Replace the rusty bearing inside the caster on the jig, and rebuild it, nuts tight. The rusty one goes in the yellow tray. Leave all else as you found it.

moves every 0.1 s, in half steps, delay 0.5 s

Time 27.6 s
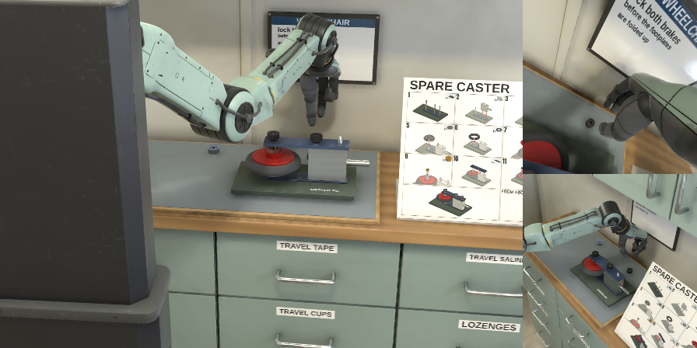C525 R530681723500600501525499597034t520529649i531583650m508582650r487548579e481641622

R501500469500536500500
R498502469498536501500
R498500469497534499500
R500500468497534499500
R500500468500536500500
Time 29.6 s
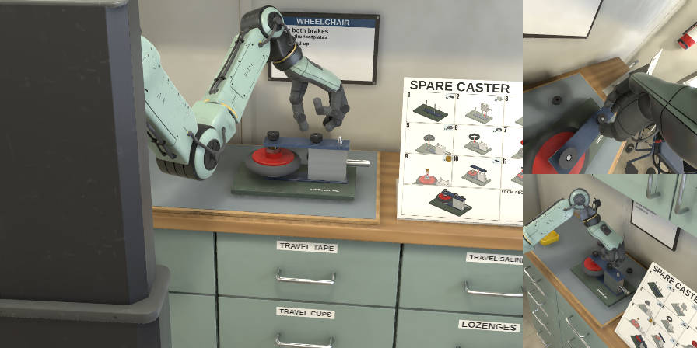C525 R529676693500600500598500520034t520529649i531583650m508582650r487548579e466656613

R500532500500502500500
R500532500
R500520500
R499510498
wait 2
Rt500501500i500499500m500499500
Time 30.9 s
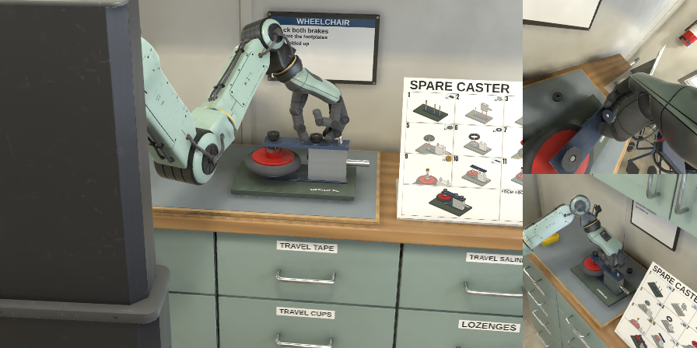C525 R529682693500600500598500519034t520529649i531583650m508582650r487548579e465657612

Ri499500500m500498500
Rt501514496i498494498m499495498r500500499
Rt503528491i498487495m499489494r500500497
R498500501500494500500t504538485i497481493m499484492r500500496
R500498500500466500500
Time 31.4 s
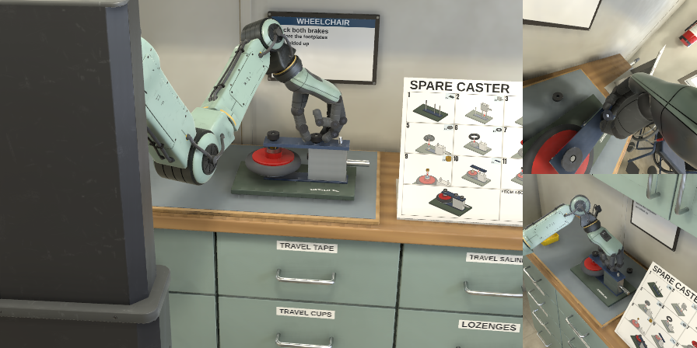C525 R529682693500600500598500519021t520535649i531575650m508575650r487548579e465657612

R502498499500438500500m499484493r500500497
R502498499500426500500r500500497
R502498499502424499500i497481493r500500497
R502500499503426501500r500501497
R501500502501426502500r500501497
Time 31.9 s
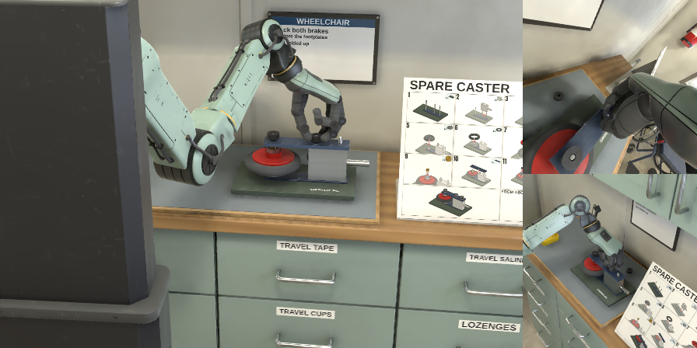C525 R529682693500600500597500524016t519538648i531573650m508573649r487548576e465657611

R501500502501424502500
R501500502501424502500t503534486r500501497
R501498502501440502500t501520494i498490497m500491497r500500499
R500498500501470502500t500502500i500499500m500499500r500500501
Rt500499500i500501500m500501500
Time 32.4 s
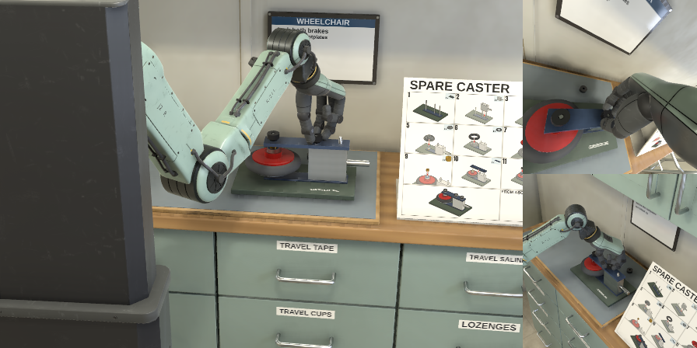C525 R529682693500600500559500581015t520538648i531573650m507572649r487549572e470661602

R500500500500500500500
Rt500500499i500501499m500501499
Rm500501500
Rt500497500i500504500m500505500
Rt499493500i500508500m501510500r500499504
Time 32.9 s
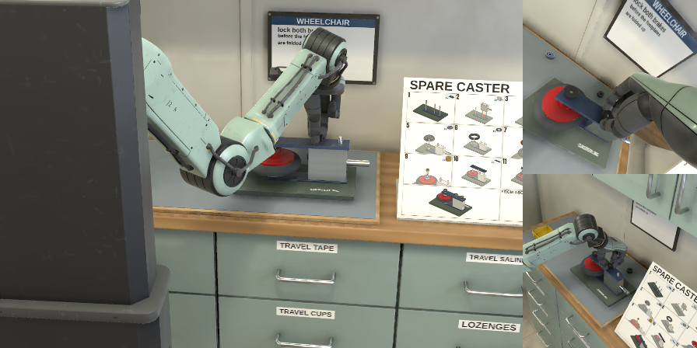C525 R529682693500600500513500599018t520536649i531574650m506572650r487549570e478657602

Rt499493500m501509500r500499506
Rt499497500i500504500m501505500r500499507
Rr500500505
Ri500499500
R509500507
R526500524r500500501
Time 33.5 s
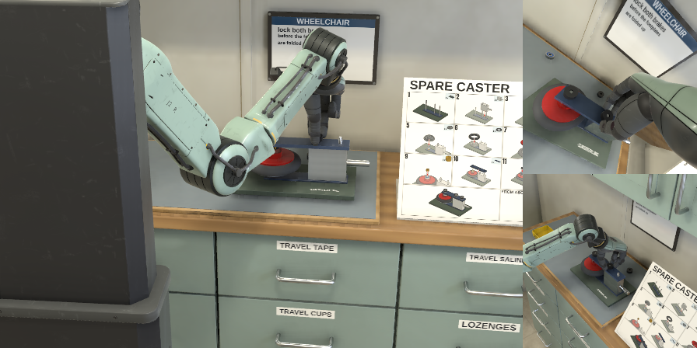C525 R529682693500600500514500599027t520532648i531579650m507578649r487549571e478657602

R533500536
R521498539t500503500
R499500538t501505500
R477498532t502506500
R460498519t504506500
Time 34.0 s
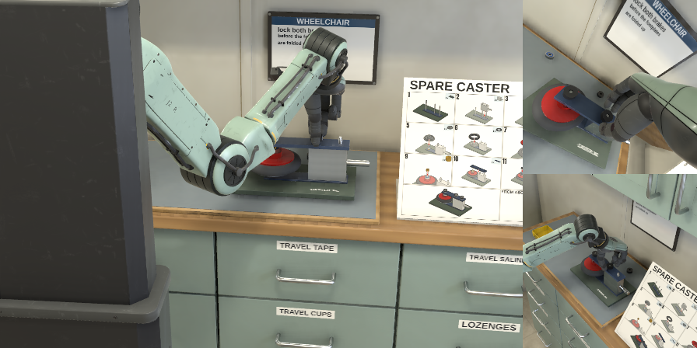C525 R530682694500600500514500599035t519529648i531583650m508583649r487548579e479657603

R453500502t507505500
R456504484t509498501
R473504470t507493502
R497502463t504491502
R520500467t501493501
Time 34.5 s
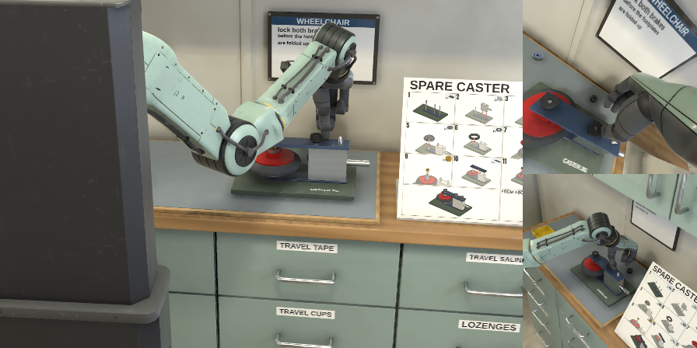C525 R534682703500600499513501599036t514528648i531582650m508583649r487548580e483651609

R535502481t498493500
R543502498t494495500
R542500512t491499500
R528500528t490506499
R502500536t492511499
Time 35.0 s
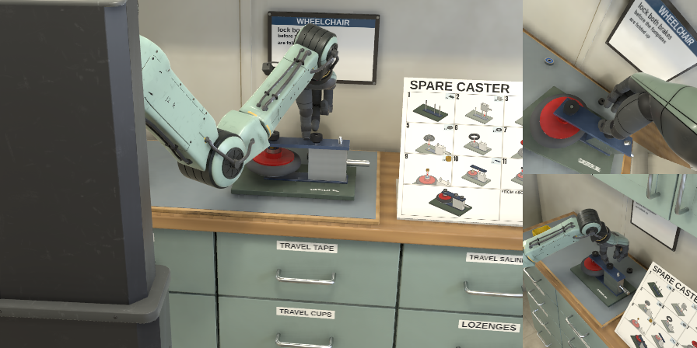C525 R526682699500600500514500599030t525534649i531582650m508583649r487548580e478656606

R477500532t496512498
R461498521t500511499
R454498504t505509499
R457502486t510503501
R473504470t510495502
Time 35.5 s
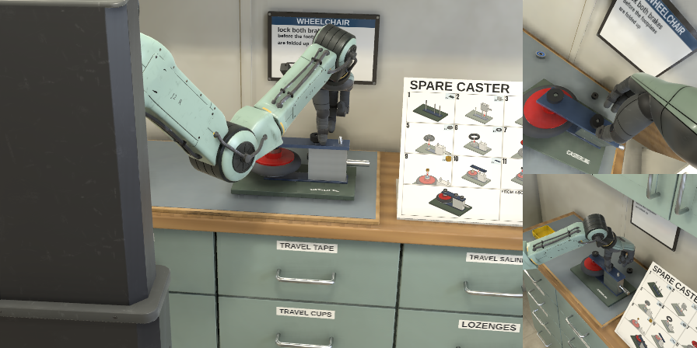C525 R535682700499600500514500599043t518521649i531582650m508583649r487548580e483651608

R494504457t508491502
R517502450t503487503
R527502456t498487502
R520502474t495489502
Rt495496500
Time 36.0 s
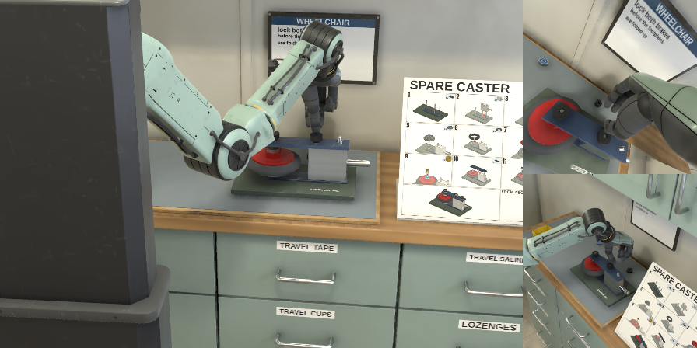C525 R527681703500600500513500599023t515541646i531582650m508583649r487548580e479654608

Rt497501500
hold
R497500499t499503500
hold
hold
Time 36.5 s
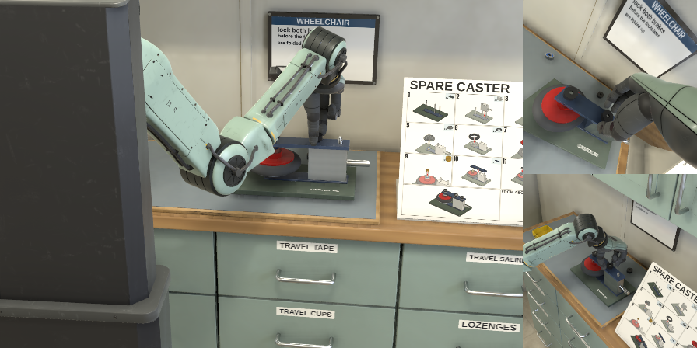C525 R530681693500600500514500599037t522527649i531582650m508583649r487548580e479657602

hold
R517500518
R534500534
R529498538
R511498538
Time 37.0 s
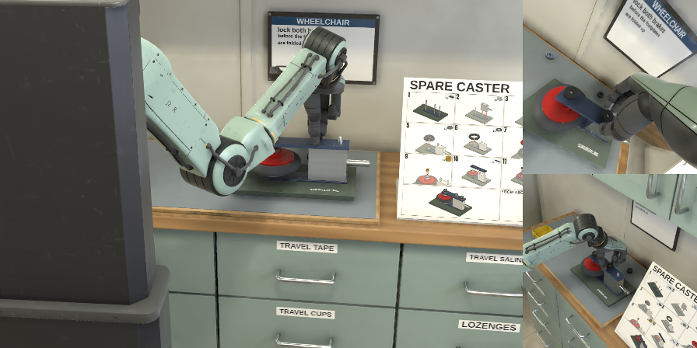C525 R529682693500600500514500599034t520529649i531582650m508583649r487548580e479657602

R486498536t502506499
R467500526t503507499
R455500510t506507499
R451500492t509502500
R466502474t509495501
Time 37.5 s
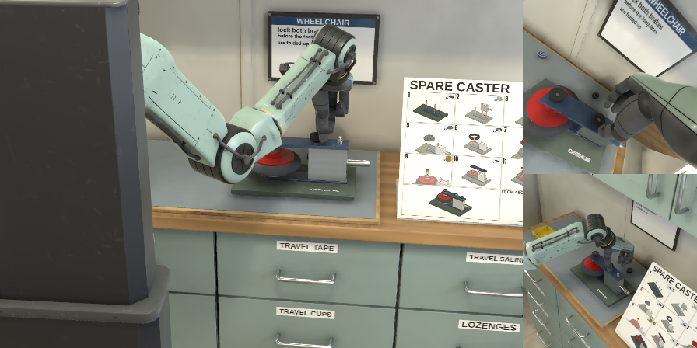C525 R535682698499600499514501599039t518525649i531582650m508583649r487548580e483652607

R486504464t505492502
R513502467t502492501
R531502475t498493501
R541502490t495495501
R542500505t491497501
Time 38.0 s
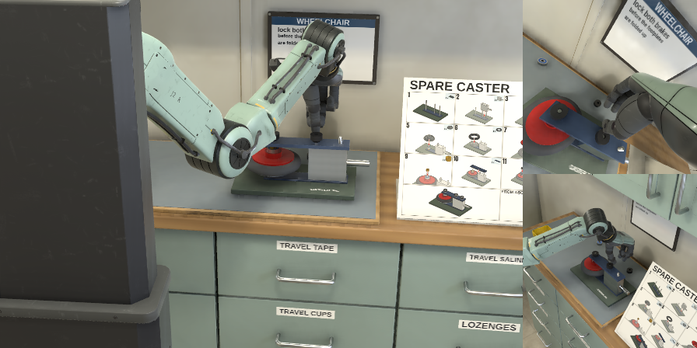C525 R528681703500600500513500599025t518538647i531582650m508583649r487548580e479653609

R534500522t490503500
R516500535t491509499
R487500538t495511498
R465498527t499510498
R454498508t503507499
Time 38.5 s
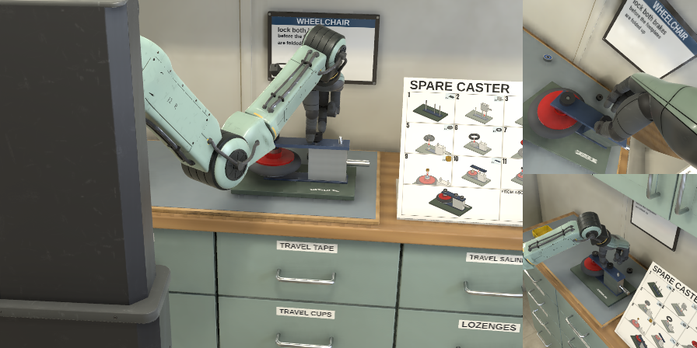C525 R531681697500600500514500599042t528521650i531582650m508583649r487548580e481654606

R455498491t507503500
R467500475t510497502
R486502464t508492503
R511504463t504488503
R532502472t500487503
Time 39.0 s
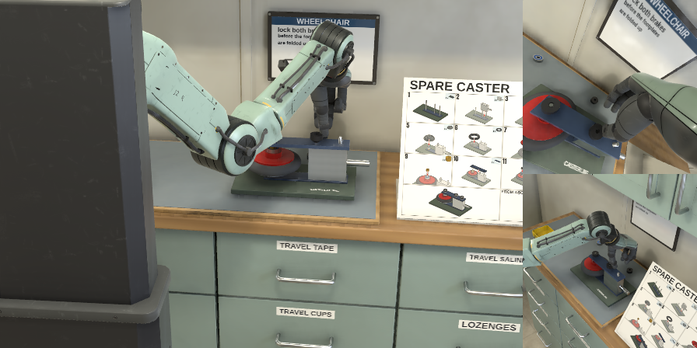C525 R533681703500600500514501599033t511530648i531582650m508583649r487548580e482651610

R543504486t496488502
R548502502t490490501
R535500524t490500499
R511502535t493504499
R483500533t496505499
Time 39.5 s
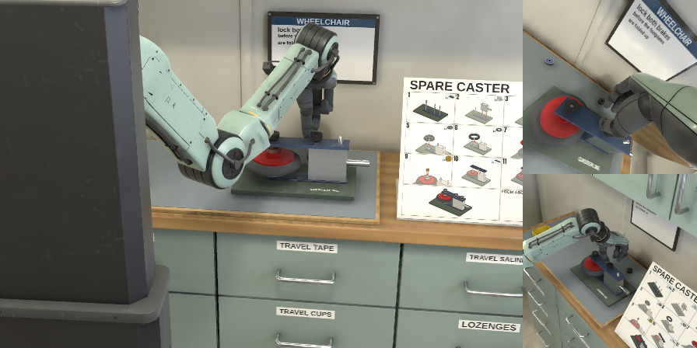C525 R526681699500600500513500599026t526537648i531582650m508583649r487548580e478656605

R465498523t499505500
R457498506t503505500
R455502491t509503501
R465504476t512496502
R482506462t509491502
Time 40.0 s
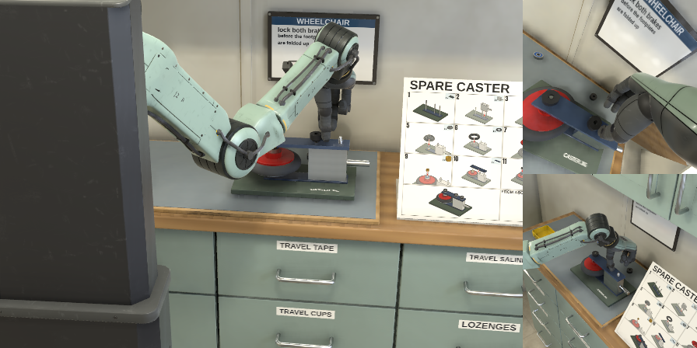C525 R535681701499600500514500599040t518523649i531582650m508583649r487548580e483651608

R508502451t503489502
R527500452t500493501
R522502471t499495500
R507502491t497500500
Rt497503499
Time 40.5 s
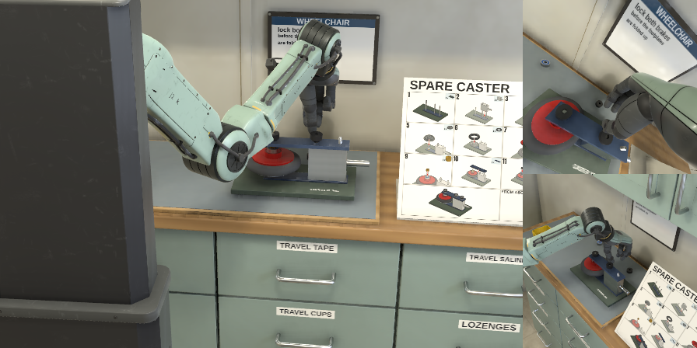C525 R526681702500600500513500599026t520538647i531582650m508583649r487548580e478654608

hold
R499500498t499506500i500496501m501496501
Ri500496500
Rt500504500i500495500m500496500
Rt500505500i500494500m500494500
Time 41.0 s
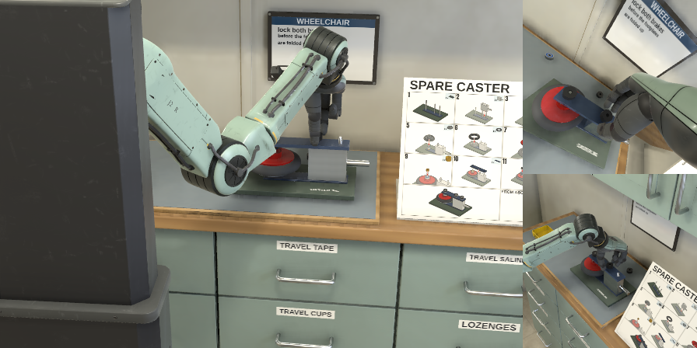C525 R530681693500600500514500599038t522526649i531582650m508583649r487548580e479657602

Rt500505500m500494500
Rt500499500i500495500m500495500
Ri500499500
Rt500506499i499497499m500498499r500500499
Rt501513497i499496498m500496498r500500497
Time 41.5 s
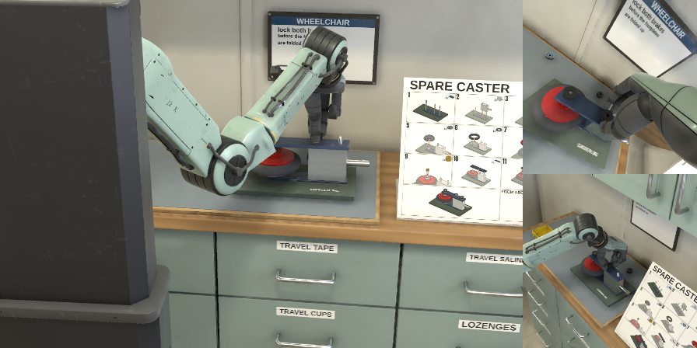C525 R530681693500600500514500599026t520533649i531578650m508579650r487548580e479657603

Rt501516496i499494498m500495498r500500496
Ri499493498
Rm499494497r500500497
Rr500500497
Rr500500497
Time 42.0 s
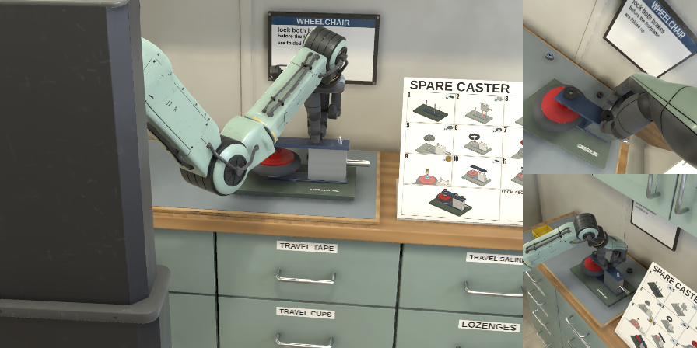C525 R530681693500600500514500599022t520533649i531574650m508574650r487548580e479657603

R500498500m500494498r500501497
R500484500r500501497
R500472500
R499476503r500501497
R497488506
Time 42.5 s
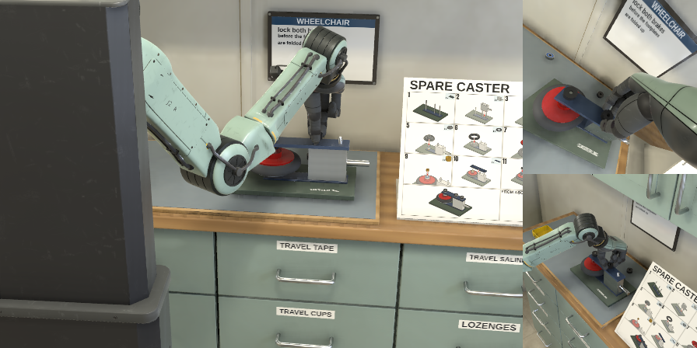C525 R529681693500600500514500599019t519536649i531574650m508574650r487548574e479657603

R492496518
R488500530r500502499
R481500546
R474502559
R470514571
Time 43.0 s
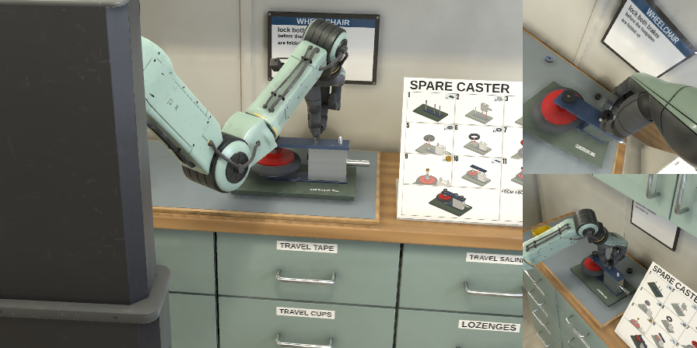C525 R529677693500600500514500599019t519536649i531574650m508574650r487550570e480656604

R467530578
R469550574
R474566566
R477578555
R479584547
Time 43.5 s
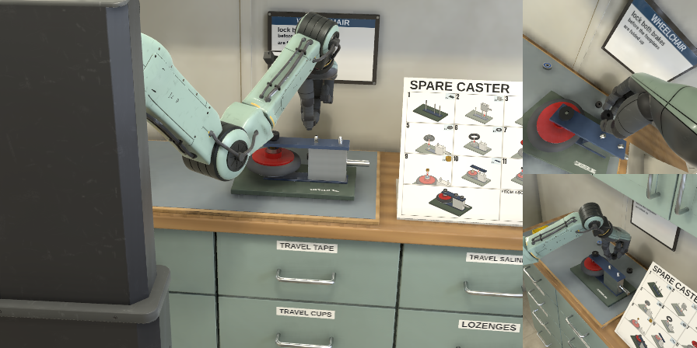C525 R525677703499600499514501599019t519536648i531574650m508574650r487552568e479653610

R484580535
R490570522
R494550510
R499530503
R502514499
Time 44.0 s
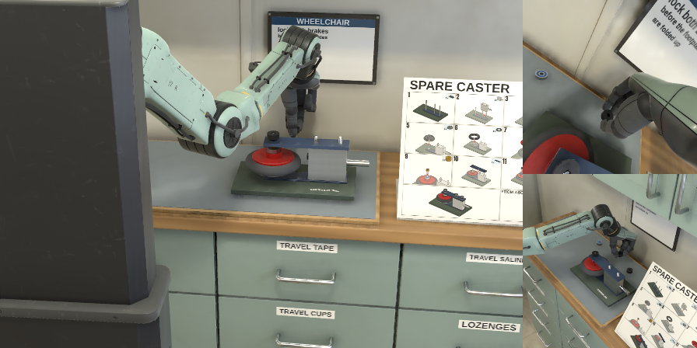C525 R518692723499600499514502599019t519536648i531574650m508574650r487552568e476647619

hold
hold
hold
hold
Rt500506499i499496499m500497499
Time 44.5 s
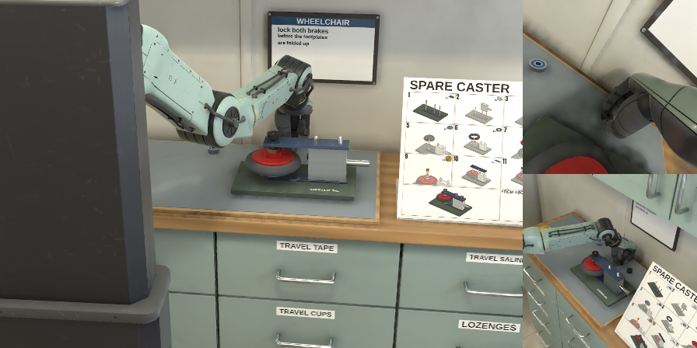C525 R515708728500600499514501599019t519536648i531574650m508574650r487552568e475644623

Rt500499500i500499500m500499500
Ri500501500m500501500
hold
Rt500500499i500502500m500502500
Rt500499500
Rt500495500i500505500m500506500r500500501
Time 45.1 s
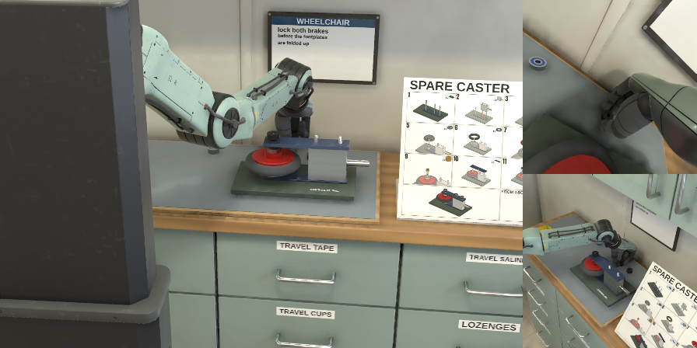C525 R515709728500600500514500599020t519535649i531574650m508575650r487552568e475644622

Rt500494500i500507500m500506500r500498505
Rt500496500r500497508
Rt500499500i500503500r500497508
Rr500499506
Rr500499504
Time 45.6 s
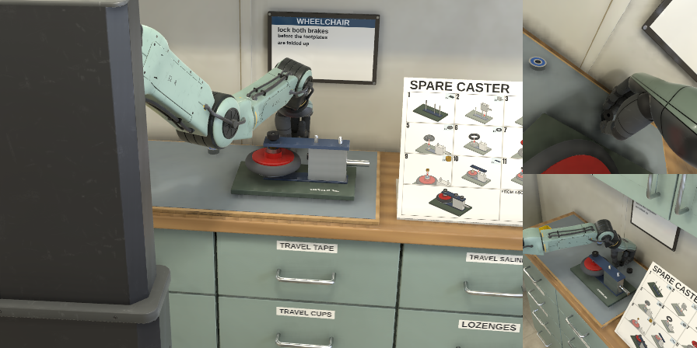C525 R515709728500600500514500599026t519533649i531577650m508578650r487552568e475644622

R500482500
R500452500
R498426497500504500500
R497412490500510500500
R494406485500514500500
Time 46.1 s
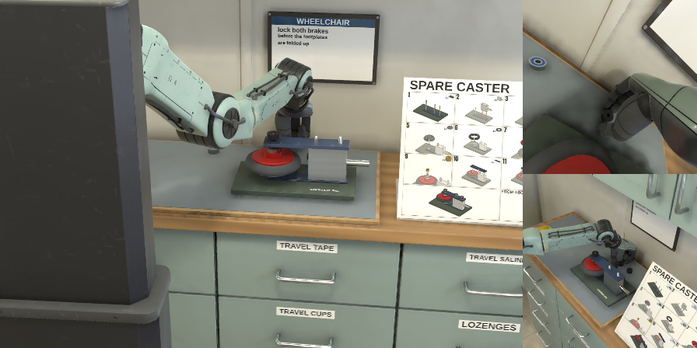C525 R515709728500600500514500599035t519529649i531583650m508583650r487549578e475644622

R493406481498520501500
R493420476498528501500
R492444470498534501500
R490470467498536501500
R490488467497538499500
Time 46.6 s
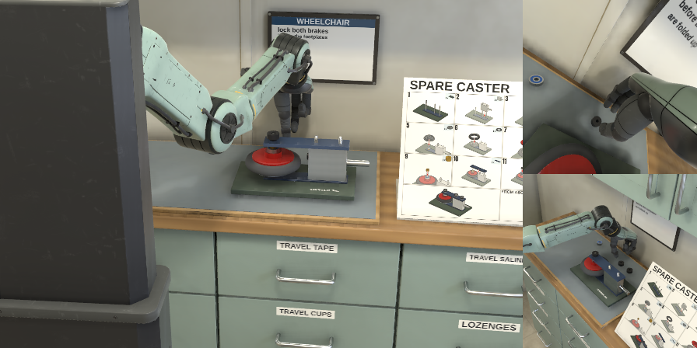C525 R515689726500600501520499598035t519529649i531583650m508583650r487548579e473647621

R490500467497538499500
R490502467498538501500
R491502466498538501500
R492500467497538499500
R490502467497536499500
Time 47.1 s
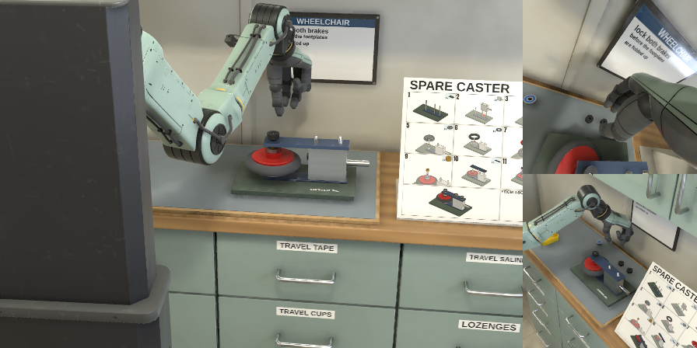C525 R512675719500600501546499589035t519529649i531583650m508583650r487548579e469651619

R490502467498536501500
R490502467498538501500
R490502467497538499500
R491502468497536499500
R492502470498534501500
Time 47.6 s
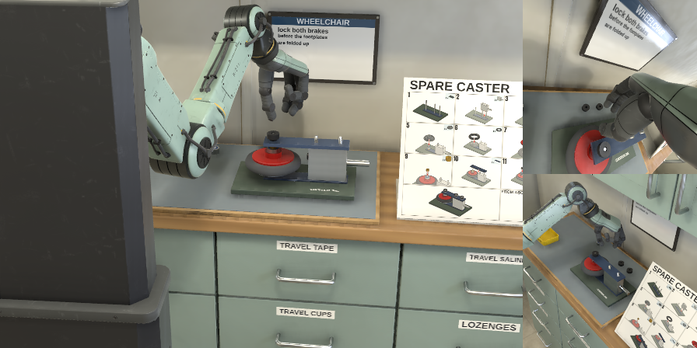C525 R510675709500600501577499564035t519529649i531583650m508583650r487548579e461656614

R492500475498530501500
R494502478497524499500
R495502484497518499500
R497504490498512501500
hold
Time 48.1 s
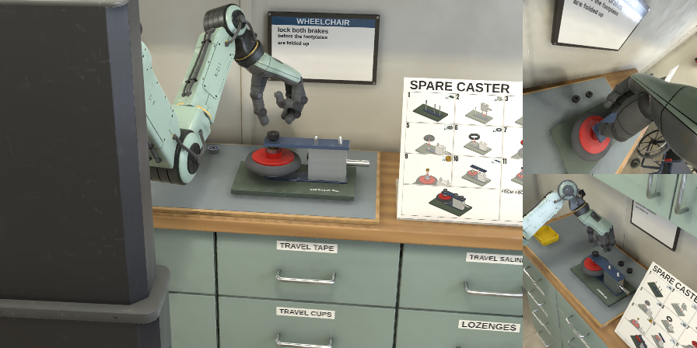C525 R507675700500600501594500534035t519529649i531583650m508583650r487548579e457658613

R499502498500502500500
hold
hold
hold
hold
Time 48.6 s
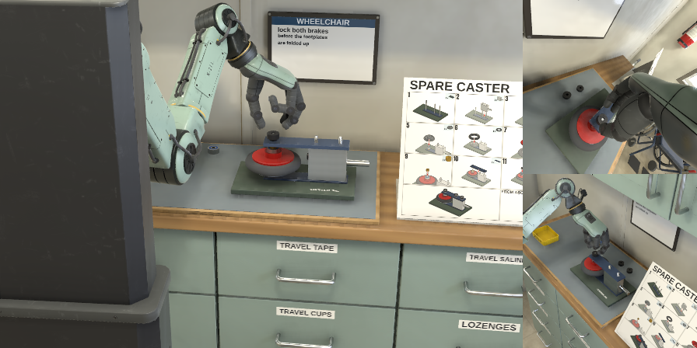C525 R506676696500600500598500519035t519529649i531583650m508583650r487548579e455658613

R502516499
R502530499499498498500
R499530498
R497520499
R500510500
hold
R500500500
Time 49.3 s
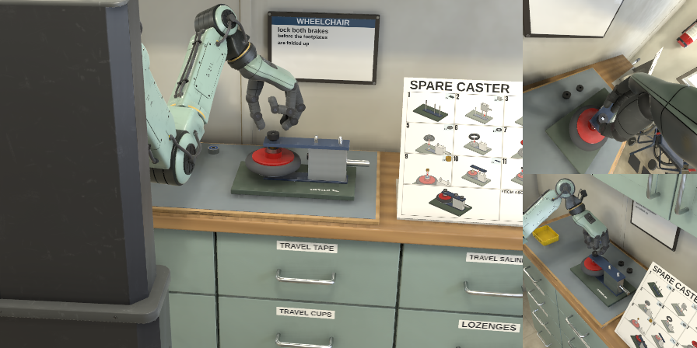C525 R506678696500600500598500519035t519529649i531583650m508583650r487548579e455660612

Rt500502500i500497500m500497500
Rt500505500i500494500m500494500
Ri500494500
Rt500504500i500494500m500494500
Rt500504500i500494500m500494500
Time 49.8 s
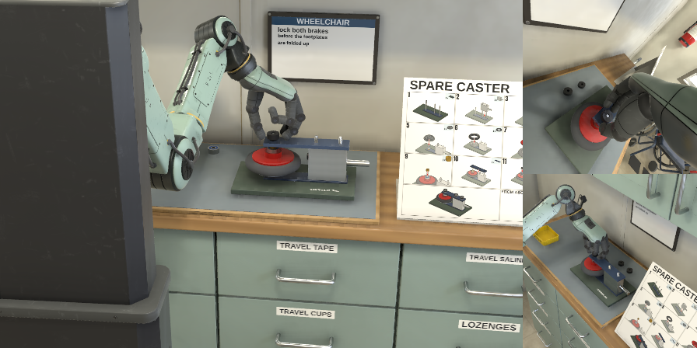C525 R506682696500600500598500519035t519529649i531583650m508583650r487548579e454660611

Rt500504500i500494499m500494499
Rt501500500i499498499m500499499
Rt501513496i498493497m499493496r500501499
Rt503527490i497486495m499487494r500500497
Rt504537485i497481493m499483492r500500496
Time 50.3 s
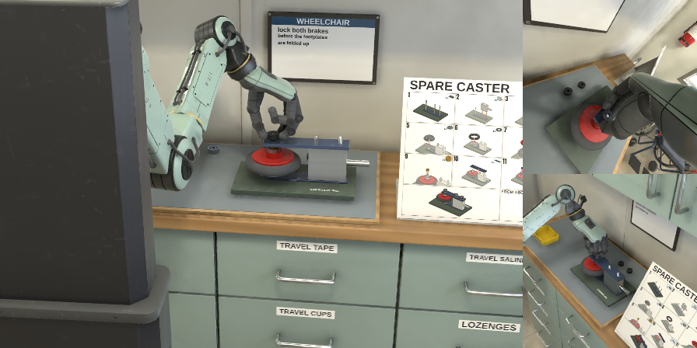C525 R506682696500600500598500519022t519534649i531576650m508575650r487548579e454660611

R500498500500494500500t504535486
R502498499500466500500i497481493m499483492r500500497
R500498500501436502500r500500497
R500498500501422502500m499485493r500500497
R499498503500422500500t499534486r500501497
R499498503500422500500t495534485m500488494r500501497
